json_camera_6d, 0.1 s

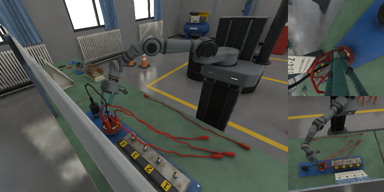R -226 113 736, -21 97 -13, -63 -3 78, 20. Base. Camera 619, -7 -82 -57
{"arm": {"position": [-0.226, 0.113, 0.736], "rotation": [-0.751, -0.242, -0.614, -0.627, -0.032, 0.779], "gripper": 0.020}, "base": [0.000, 0.000, 0.000]}

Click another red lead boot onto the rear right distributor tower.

{"arm": {"position": [-0.224, 0.118, 0.739], "rotation": [-0.755, -0.231, -0.614, -0.624, -0.034, 0.780], "gripper": 0.000}, "base": [0.000, 0.000, 0.000]}
